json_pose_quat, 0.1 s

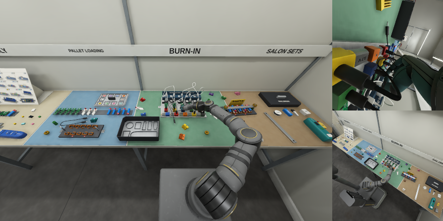R 640 24 61, 80 29 -53, -34 94 1, 0, tips 12 31 90, 16 44 92, 6 37 54. Base. Head 0 48. Camera 17 158 699, 67 0 -74, 0 -100 0
{"arm": {"position": [0.640, 0.024, 0.061], "rotation": [0.478, -0.148, 0.862, 0.087], "gripper": 0.000, "thumb": [0.012, 0.031, 0.090], "index": [0.016, 0.044, 0.092], "middle": [0.006, 0.037, 0.054]}, "base": [0.000, 0.000, 0.000], "head": [0.000, 0.839]}

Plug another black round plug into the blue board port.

{"arm": {"position": [0.640, 0.023, 0.052], "rotation": [0.476, -0.148, 0.862, 0.086], "thumb": [0.016, 0.045, 0.083], "index": [0.019, 0.029, 0.082]}}
